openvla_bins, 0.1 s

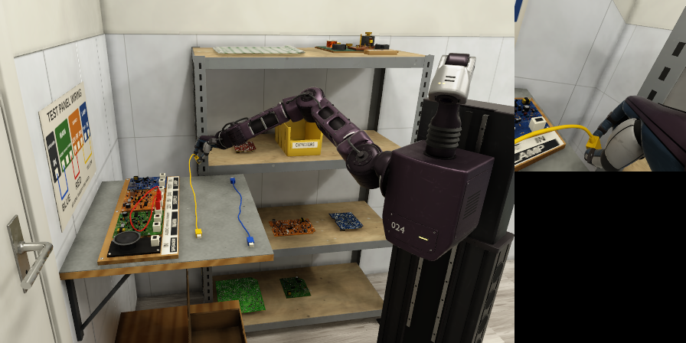R -215 -53 1406, -51 76 41, -53 -65 54, 8, tips 12 23 104, 14 48 105, 6 38 55, -8 35 50, -18 35 45. Base. Camera 1434, 2 -93 -37

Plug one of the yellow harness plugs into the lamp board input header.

126 126 127 113 136 142 0 128 128 128 128 128 128 128 128 128 128 128 128 128 128 128 128 128 128
